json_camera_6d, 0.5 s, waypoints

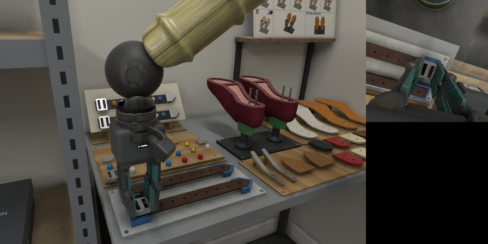R -78 139 473, -2 94 35, -90 14 -42, 29. Camera 325, 2 -94 -35
{"arm": {"position": [-0.078, 0.139, 0.473], "rotation": [0.442, 0.320, -0.838, -0.897, 0.135, -0.422], "gripper": 0.029}}

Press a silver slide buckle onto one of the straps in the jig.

{"arm": {"position": [-0.078, 0.149, 0.477], "rotation": [0.442, 0.320, -0.838, -0.897, 0.136, -0.422], "gripper": 0.000}}
